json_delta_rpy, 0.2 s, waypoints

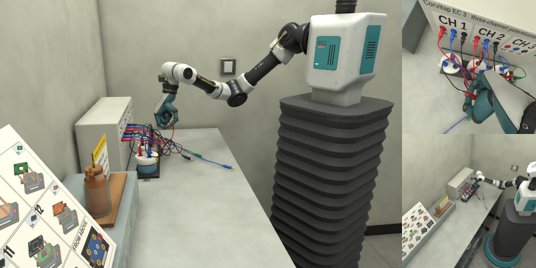R 454 -398 157, -19 51 -84, 60 -61 -51, 0, tips 17 36 106, 19 56 108, 7 45 62, -10 43 55, -23 42 50. Base. Camera 1017 562 512, -56 -76 -33, -80 59 0

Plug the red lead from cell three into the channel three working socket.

{"arm": {"position": {"x": 0.7, "y": -27.3, "z": 8.0}, "rotation": {"roll": -3.5, "pitch": 1.7, "yaw": -15.0}, "thumb": {"thumb_x": 2.0, "thumb_y": 13.2, "thumb_z": -7.1}, "index": {"index_x": 3.1, "index_y": -13.0, "index_z": -8.0}, "middle": {"middle_x": 0.0, "middle_y": 0.0, "middle_z": -0.2}, "ring": {"ring_x": -0.1, "ring_y": 0.1, "ring_z": -0.4}, "little": {"little_x": 1.1, "little_y": 0.0, "little_z": 0.3}}}
